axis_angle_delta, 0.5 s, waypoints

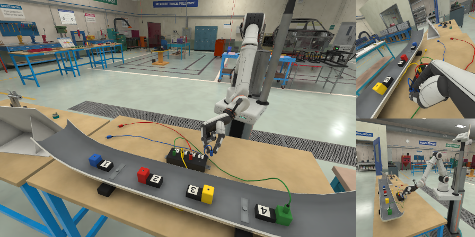R 641 124 95, 65 42 -63, 46 -88 -12, 0, tips 22 53 176, 22 82 178, 10 64 89, -14 61 79, -31 59 72. Base. Camera 1200 372 580, -68 -55 -48, -63 77 2

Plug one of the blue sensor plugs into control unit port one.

position: 0.3 -5.0 -0.2; rotation: -0.44 -0.03 -0.90 17.0; thumb: 0.2 1.7 -0.6; index: 0.3 -1.9 -0.7; middle: 0.0 -0.1 0.0; ring: -0.1 0.0 0.0; little: 0.1 0.0 0.0
base: 0.0 0.0 0.0
